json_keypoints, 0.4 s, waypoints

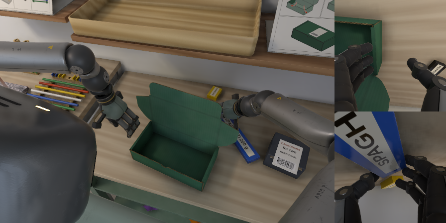R 738 -131 28, 47 41 -78, -45 87 18, 38, tips 0 -27 144, 23 30 147, 0 29 146, -23 16 144. L 463 190 133, 6 -13 -99, 14 98 -12, 59, tips 0 39 145, 23 -38 147, 0 -38 147, -23 -38 147. Base. Camera 69 -167 763, 61 27 -75, 35 -93 -6
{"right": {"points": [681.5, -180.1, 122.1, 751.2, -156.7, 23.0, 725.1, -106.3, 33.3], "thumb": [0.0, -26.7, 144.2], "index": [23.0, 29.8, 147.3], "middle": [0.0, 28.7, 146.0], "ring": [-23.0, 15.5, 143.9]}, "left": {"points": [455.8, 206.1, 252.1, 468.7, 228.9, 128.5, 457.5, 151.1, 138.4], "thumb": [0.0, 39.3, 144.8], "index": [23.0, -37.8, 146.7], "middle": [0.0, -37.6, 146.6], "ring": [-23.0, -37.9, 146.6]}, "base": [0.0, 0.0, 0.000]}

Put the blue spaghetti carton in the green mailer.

{"right": {"points": [669.8, -193.3, 122.7, 739.9, -173.7, 24.9, 726.6, -133.7, 32.8], "thumb": [0.0, -8.7, 138.2], "index": [23.0, 13.4, 143.1], "middle": [0.0, 15.7, 144.0], "ring": [-23.0, 16.5, 143.9]}, "left": {"points": [455.7, 206.2, 252.1, 468.6, 229.1, 128.4, 457.4, 151.1, 138.3], "index": [23.0, -38.2, 146.8], "middle": [0.0, -38.0, 146.6], "ring": [-23.0, -38.3, 146.6]}, "base": [0.1, -0.1, 0.000]}
